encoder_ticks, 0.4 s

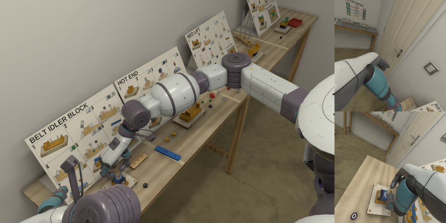R joints 112 41 -92 98 86 -48 -5, 760 -34 89, 1 -1 -100, 47 88 -1, 6, tips 24 39 133, 26 77 135, 9 54 93. L joints 77 50 -11 129 41 -110 116, 697 343 425, 66 -44 -61, -42 -89 19, 119, tips 21 14 152, 30 -130 154, 6 -130 154. Torso joints 423. Base. Camera 294 543 1017, 31 -69 -65, -91 -41 0
3318,2511,1004,3166,3029,1501,1991,6,24,39,133,26,77,135,9,54,93,2929,2621,1923,3512,2515,794,3369,119,21,14,152,30,-130,154,6,-130,154,423,0,0,2048

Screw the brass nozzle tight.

3274,2446,1080,3015,3302,1320,1438,6,24,40,133,26,77,135,9,54,93,2926,2622,1924,3512,2516,796,3369,119,21,13,152,30,-130,154,6,-130,154,424,0,0,2048
